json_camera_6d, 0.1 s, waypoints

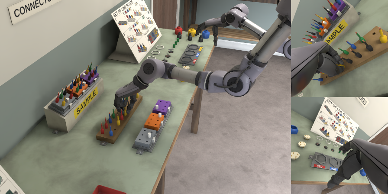R 322 -310 1605, -19 73 65, -74 -54 40, 96, tips 15 -12 123, 26 105 124, 5 106 125, -16 106 122, -40 102 103. L -81 55 1244, -5 92 38, 98 13 -18, 3, tips 15 -38 124, 21 -56 125, 5 -56 125, -11 -40 64, -27 -38 58. Base. Camera 786, 0 -83 -56
{"right": {"position": [0.322, -0.310, 1.605], "rotation": [-0.643, 0.411, -0.646, -0.742, -0.541, 0.395], "gripper": 0.096, "thumb": [0.015, -0.012, 0.123], "index": [0.026, 0.105, 0.124], "middle": [0.005, 0.106, 0.125], "ring": [-0.016, 0.106, 0.122], "little": [-0.040, 0.102, 0.103]}, "left": {"position": [-0.081, 0.055, 1.244], "rotation": [0.215, -0.360, 0.908, 0.975, 0.126, -0.181], "gripper": 0.003, "thumb": [0.015, -0.038, 0.124], "index": [0.021, -0.056, 0.125], "middle": [0.005, -0.056, 0.125], "ring": [-0.011, -0.040, 0.064], "little": [-0.027, -0.038, 0.058]}, "base": [0.000, 0.000, 0.000]}

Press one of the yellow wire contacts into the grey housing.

{"right": {"position": [0.322, -0.309, 1.605], "rotation": [-0.643, 0.407, -0.649, -0.743, -0.538, 0.398], "gripper": 0.096, "thumb": [0.015, -0.012, 0.123], "index": [0.026, 0.105, 0.124], "middle": [0.005, 0.106, 0.125], "ring": [-0.016, 0.106, 0.122], "little": [-0.040, 0.102, 0.103]}, "left": {"position": [-0.082, 0.044, 1.237], "rotation": [0.215, -0.360, 0.908, 0.975, 0.126, -0.181], "gripper": 0.000, "thumb": [0.020, -0.071, 0.107], "index": [0.020, -0.039, 0.117], "middle": [0.005, -0.040, 0.116], "ring": [-0.011, -0.040, 0.061], "little": [-0.027, -0.038, 0.055]}, "base": [0.000, 0.001, 0.000]}
